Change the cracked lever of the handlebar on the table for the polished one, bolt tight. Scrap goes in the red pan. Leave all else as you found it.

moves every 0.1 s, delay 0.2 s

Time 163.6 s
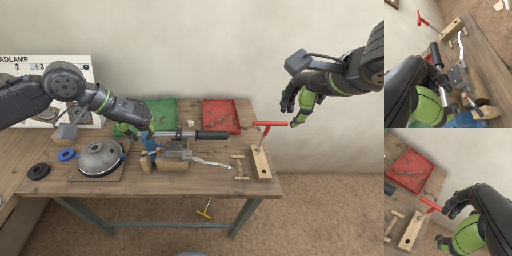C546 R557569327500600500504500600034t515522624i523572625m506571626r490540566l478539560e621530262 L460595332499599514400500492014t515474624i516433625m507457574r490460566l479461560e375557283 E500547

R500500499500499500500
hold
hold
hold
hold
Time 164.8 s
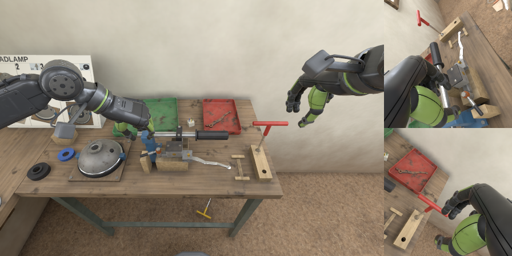C546 R558569327500600500501500600034t515522624i523572625m506571626r490540566l478539560e622532261 L460595331499599513400500492016t515475625i515431625m507457575r490460566l478461560e376557283 E500547

B496493480
B495490473
B494487467
B492485460
B491483454
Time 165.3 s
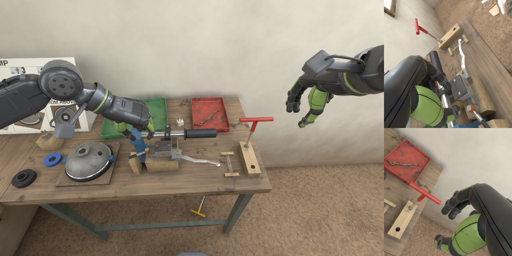C546 R558569327500600500501500600034t515522624i523572625m506571626r490540566l478539560e622532261 L460595331499599513400500492016t515475625i515431625m507457575r490460566l478461560e376557283 E500547

B490481448
B489479444
B488478438
B487476433
B486474429
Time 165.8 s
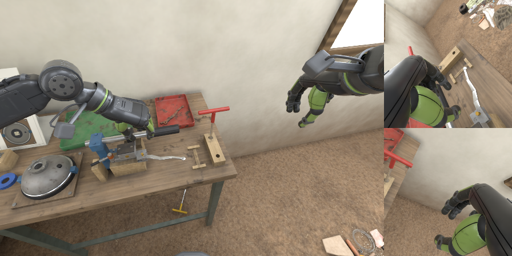C546 R558569327500600500501500600034t515522624i523572625m506571626r490540566l478539560e622532260 L460595331499599513400500492016t515475625i515431625m507457575r490460566l478461560e376557283 E500547

B485472425
B484472423
B484471420
B484470417
B483470415
